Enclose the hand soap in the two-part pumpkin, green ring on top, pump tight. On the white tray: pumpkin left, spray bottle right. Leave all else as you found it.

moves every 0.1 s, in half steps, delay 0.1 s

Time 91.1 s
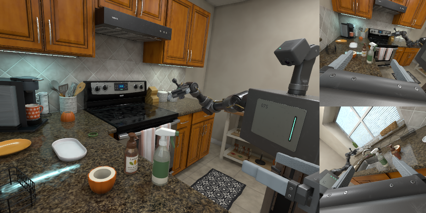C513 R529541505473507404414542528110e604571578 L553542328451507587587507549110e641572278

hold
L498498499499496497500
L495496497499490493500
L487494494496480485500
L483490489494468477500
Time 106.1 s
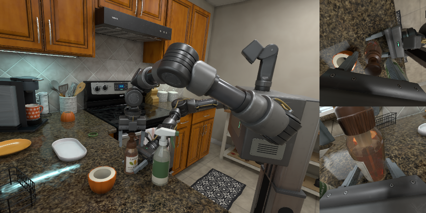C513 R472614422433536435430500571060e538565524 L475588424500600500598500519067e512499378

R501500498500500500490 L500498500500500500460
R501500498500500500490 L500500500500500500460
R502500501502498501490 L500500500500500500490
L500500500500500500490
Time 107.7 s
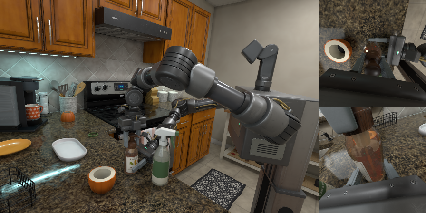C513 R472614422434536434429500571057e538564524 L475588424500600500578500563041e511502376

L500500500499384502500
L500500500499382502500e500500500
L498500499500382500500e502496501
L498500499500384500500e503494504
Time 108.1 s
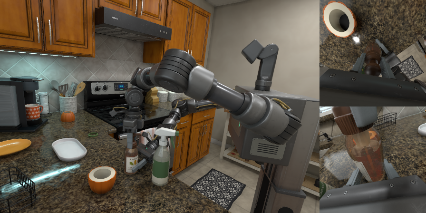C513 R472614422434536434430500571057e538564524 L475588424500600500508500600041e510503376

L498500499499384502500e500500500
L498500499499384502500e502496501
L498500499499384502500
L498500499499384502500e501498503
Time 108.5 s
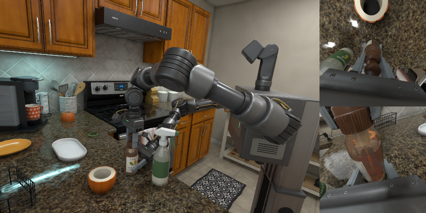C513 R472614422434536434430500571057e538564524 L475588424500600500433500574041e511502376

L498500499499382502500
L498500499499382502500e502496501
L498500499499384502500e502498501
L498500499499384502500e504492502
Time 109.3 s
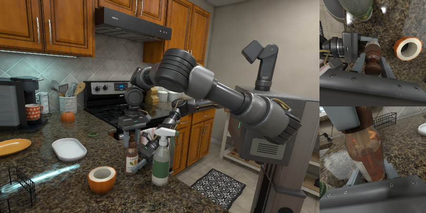C513 R472614422434536434430500571057e538564524 L475587424500600500429500430041e511503376

L498500499499406502500
L499500497500430500540e498502499
L498500499499462502540
L500500500499484502540
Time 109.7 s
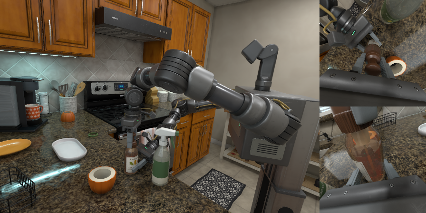C513 R472614422434536434430500571057e538564524 L475587424500600500487500401041e510504376

L500500500499498502540
L502500501500500500537
hold
hold
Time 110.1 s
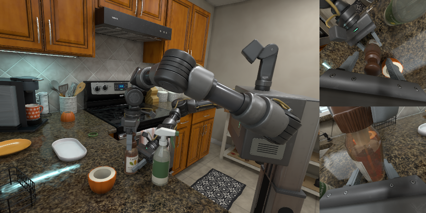C513 R472614422434536434430500571057e538565524 L475587424500600500494500400086e510504376

hold
L500498500500504500500
L500498500500522500500
L500498500500546500500
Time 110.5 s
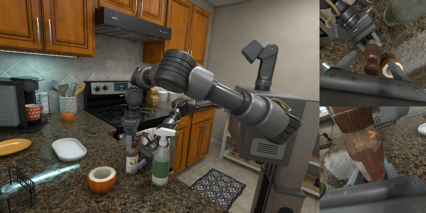C513 R472614422434536434430500571057e538565524 L475587424500600500493500400094e510504376

L502500501500574500500
L500500500500596500500e509478509
L500498500499608502500
L500498500499610502500
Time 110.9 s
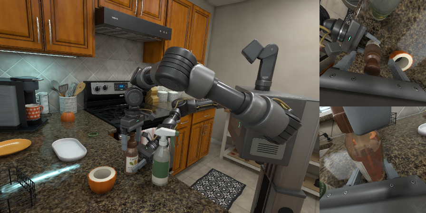C513 R472614422434536434430500571057e538565524 L475587424500600500449500414094e511501376

L502498501500610500500
L500500500498608499500e504492506
L500498500498610499500
L500498500500610500500e500500500
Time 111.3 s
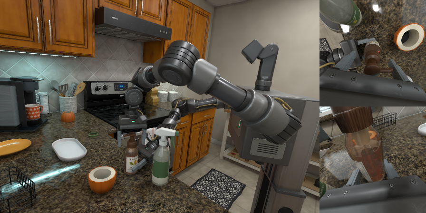C513 R472614422434536434430500571057e538565524 L475587424500600500404500473094e513498378

L500498500500610500500
L501500498500610500500e499504497
L500498500500610500500
L500500500500610500500e499504497
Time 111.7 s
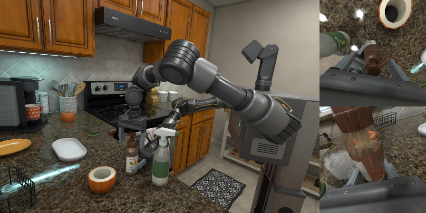C513 R472614422434536434430500571057e538565524 L475587424500600500412500548094e513497378

L499498502500610500500
L502500501500610500500e497504496
L500498500500610500500
L501500498500610500500e497504496
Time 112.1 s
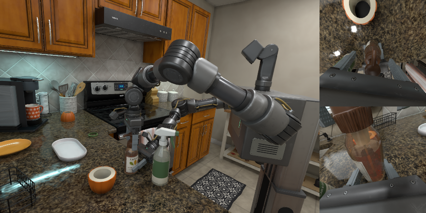C513 R472614422434536434430500571057e538565524 L475587424500600500471500596094e513497378

L500498500500610500500
L502500501500610500500e499504497
L500498500500610500500
L500500500500610500500e499502497
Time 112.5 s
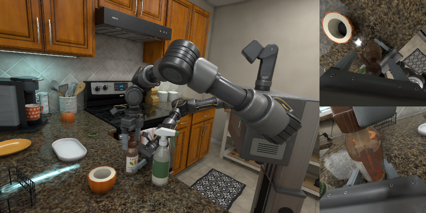C513 R472614422434536434430500571057e538565524 L475586424500600500545500589094e513497378

L500496500500612500500
L500500500500610500476e498504499
L500498500500610500500
L500500500500608500500e497506496
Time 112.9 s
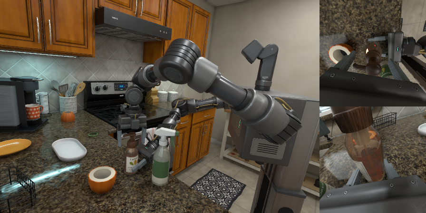C513 R472614422434536434430500571057e538565524 L475586424500600500597500523093e513497378

L500498500500590500500
L500500500500566500500
L500498500500536500500
hold
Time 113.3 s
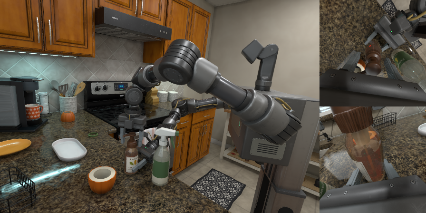C513 R472614422434536434430500571057e538564524 L475586424500600500596500471070e513497378

hold
hold
L502500501500498500460
L502500501500496500460
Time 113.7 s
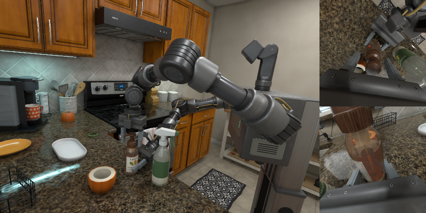C513 R472614422434536434430500571057e538565524 L475586424500600500594500465070e513496378

L500500500500478500460
L500500500500454500460
R501500498 L500500500500424500460
L500500500500400500490
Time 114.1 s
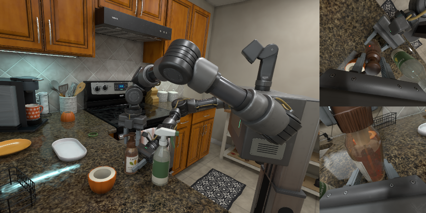C513 R472614422434536434430500571057e538565524 L475586424500600500599500486041e513498378

L500500500500388500490
L500500500500388500490
L498500499500386500500e497506496
L498500499500386500500e500500500
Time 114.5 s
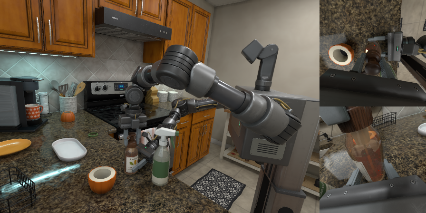C513 R472614422434536434430501571057e538564524 L475586424500600500587500550041e511501377

L500500500499388502500e504494502
L500500500499388502500
L498500499499386502500e502496501
L498498499499386502500
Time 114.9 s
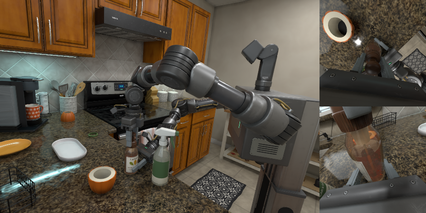C513 R472614422434536434430500571057e538565524 L475586424500600500526500597041e511501376

L498498499499386502500e502494501
L498498499499388502500e500498500
L498498499499386502500e504492502
L498498499499386502500
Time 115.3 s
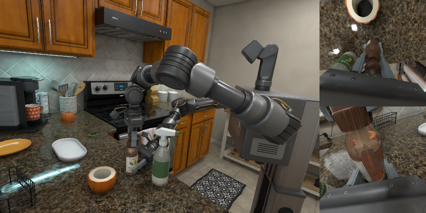C513 R472614422434536434430500571057e538564524 L475586424501600500449500586041e511501376

L498498499499386502500e502498501
L498498499499386502500e502496501
L498498499499386502500e504492502
L498498499499392502500e502496501
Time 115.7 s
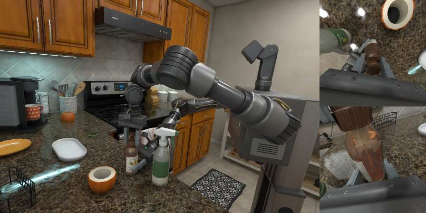C513 R472614422434536434430500571057e538564524 L475586424501600500403501524041e511501376

L498498499499410502500
L500498500500432500500e502496501
L501494498500462500500
L501490498
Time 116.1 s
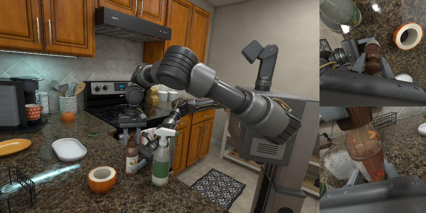C513 R472614422434536434430500571057e538564524 L475585424500600500408500461041e511501376

Le504488504
L500496500
hold
hold
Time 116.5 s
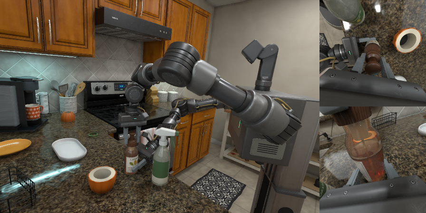C513 R472614422434536434430500571057e538564524 L475584424500600500411500455041e512499377

hold
L500484500
R502500501500500500533 L500464500
L500434500
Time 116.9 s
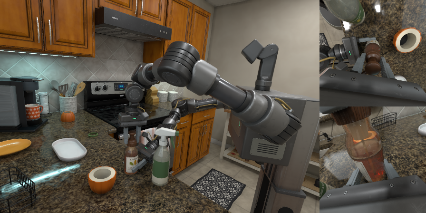C513 R472614422434536434430500571057e538565524 L475582424500600500410500455041e513497377

L502414501e530444515
L502404501e539432524
R501496503 L502402501e540436527
R511492510 L502412501e534452526
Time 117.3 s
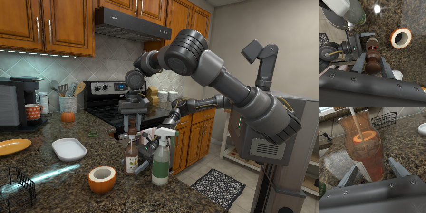C513 R472614422434536434430500571090e538565524 L475565424500600500410500455041e520485380

R521488522 L500428500e531458527
R540480540 L500452500e525468522
R555470559501502498500 L501470503e519476516
R560466577503506495500
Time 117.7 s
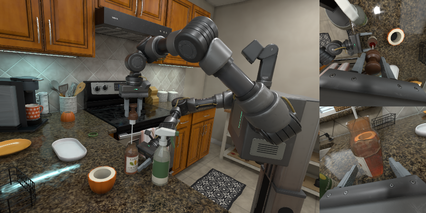C513 R477611426434536434430500571090e538563530 L475553424500600500410500456041e525479384

R552464589505512489500 L500496500
R537468599506520483500
R525474607510528476500
R518478610512532472500e513416545
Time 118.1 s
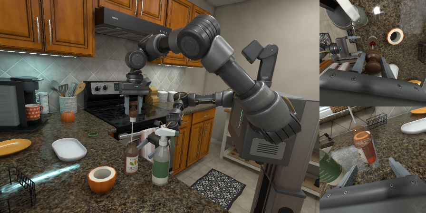C513 R487605443431542441436503577090e542555547 L475551424500600500410500456041e526478385

R515476613513534471500e510398530
R514476615513536471500
R516476615514536471500
R517476618514536471500
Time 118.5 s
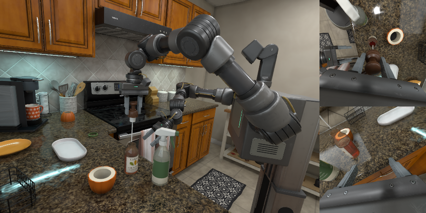C513 R490600466430559460455507589090e545537554 L475551424500600500410500455041e526478385

R518474619514536469500e521406511
R519476617514536469500e523412507
R518476612513536471500
R516480593512530477500
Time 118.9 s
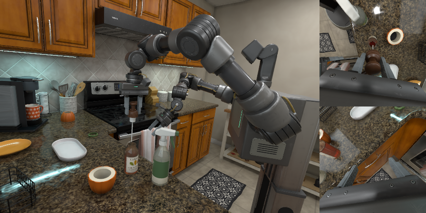C513 R494595489437575482479505598090e549519558 L475551424500600500410500456041e526478385

R513484572509524482500
R510490547506516487500
R503494529505508491500
hold
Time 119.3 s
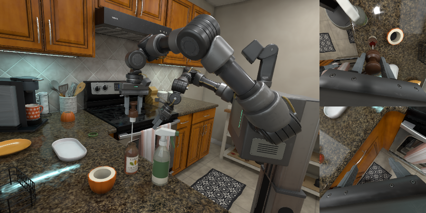C513 R497592504445583497496501600090e553512560 L475551424500600500410500455041e526478385

R500500504501502498500
hold
hold
hold
